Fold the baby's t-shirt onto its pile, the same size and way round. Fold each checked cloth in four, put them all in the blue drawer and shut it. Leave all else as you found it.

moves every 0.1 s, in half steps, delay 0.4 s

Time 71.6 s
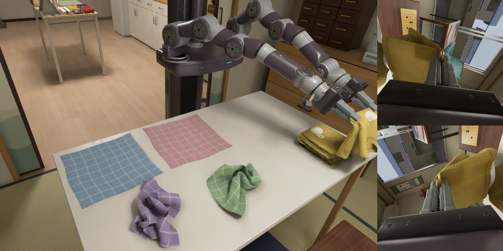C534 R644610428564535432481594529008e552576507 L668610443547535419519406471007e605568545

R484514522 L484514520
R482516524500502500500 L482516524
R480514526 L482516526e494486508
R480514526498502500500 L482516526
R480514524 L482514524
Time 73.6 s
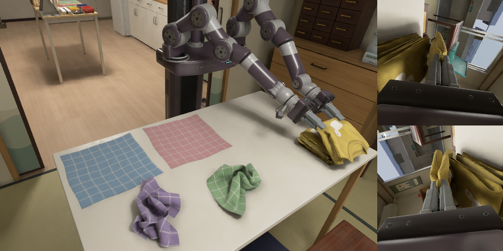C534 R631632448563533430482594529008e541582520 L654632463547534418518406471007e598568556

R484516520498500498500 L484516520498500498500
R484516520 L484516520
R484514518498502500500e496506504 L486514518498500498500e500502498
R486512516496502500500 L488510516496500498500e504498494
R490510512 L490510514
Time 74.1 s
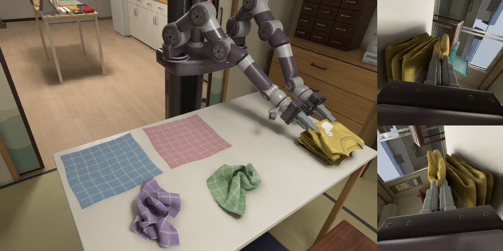C534 R627637454562533429482594528008e539582524 L650637469547533418518406472007e597569558

R492508510 L492508510
R494506508500500498500 L494504506
Re500506500 Le504496492
R496502502
hold
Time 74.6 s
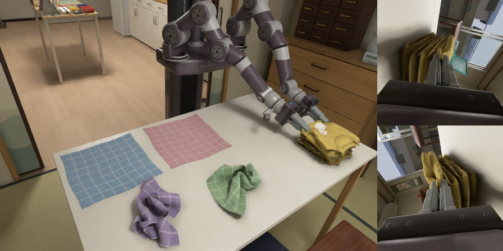C534 R624641458562531428483595526008e538583526 L647641473547531418516405474007e596570558

hold
hold
hold
hold
hold
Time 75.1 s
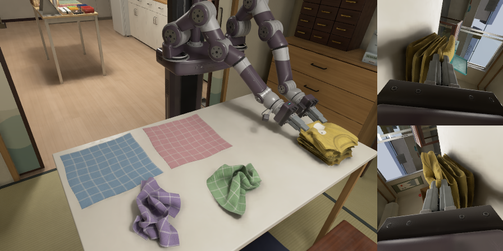C534 R623642459562530427484595526008e537584527 L647642474547531418516405474007e597569557

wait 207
L498498500500500500505
L498496500
Re504494496 L498496502500500500497
hold
L498498500500500500496
R498498502
R498498502500500500513 L498498502500500500512
L498496502
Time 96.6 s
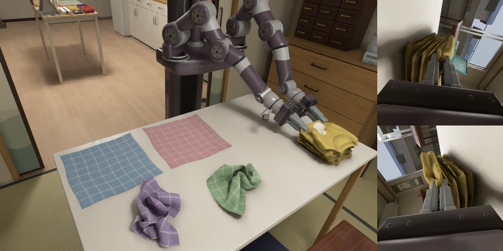C534 R623642459562531428483595526008e538583526 L647642474547531418517405474012e597569557

R498498502500500500516 L498502504500500500508
R498500502 L500496500
R498502502 L500496500
R496500504 L498494504
R494498506502500502500 L496494508
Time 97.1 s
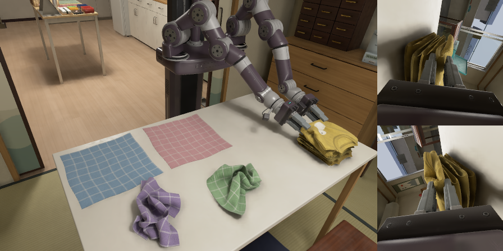C534 R623641459562530427484595526020e538583526 L647641474547531418517405474020e597569557

R490496512504500502500 L490492514502500500500
R488496518 L484492520
R484494522504500502500 L482492524502500502500
R482492524 L482492526502500502500
R484492524504500502500 L482492524504500502500
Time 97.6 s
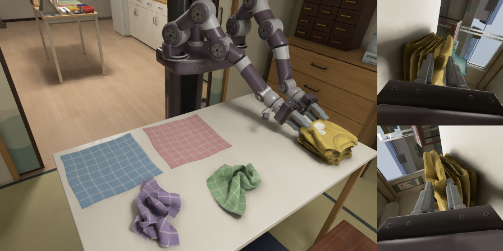C534 R623640459562530427483595525028e538581527 L647640475547531417516405474028e597568558

R484492524504500502500 L482492522504500502503
R484490522504500502500 L486490518504500502500
R486490520504500504503 L490490514504500504500
R488488516506500504500 L494488508506500504500
R486488514508500504500 L498488504508500504500
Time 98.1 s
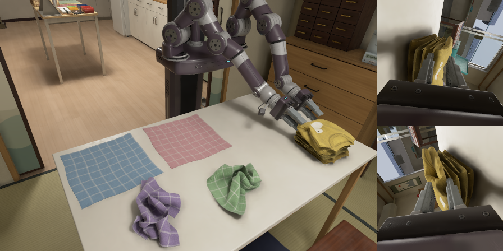C534 R619639465561534428482594529028e535576530 L642639481547534418518406471028e594562561

R486484510510502506500e494484502 L498486502510500506500e512458482
R484482510512502508500 L498482502514498508503
R482480508516502512500 L500478502518498510500
R480474506518504512503 L500474502518498512500
R476476506520506514500 L500476504522498514500
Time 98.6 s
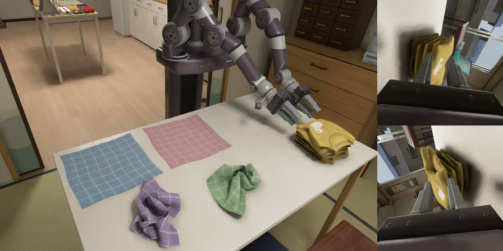C534 R616637470560540430479592534031e532570532 L640637484546540420521408466031e593557564

R474474504522506514500 L500474504524500514500
R474472502522506516500 L498472504524500514500
R474472502524506516503 L498472504524498516503
R476474502522506514500 L498472504524498514500
R476476502520504512500 L500476504522498512500
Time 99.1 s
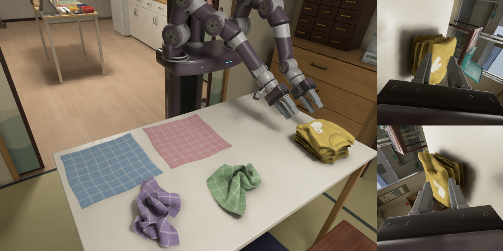C534 R611631472553555436471583548034e530557532 L640631485542557429531418452034e593545562

R478478502518504512500 L498480504518500510500
R486486502512504508500 L498486504512500508500
R492496500
Re522478486 Le514480482
hold
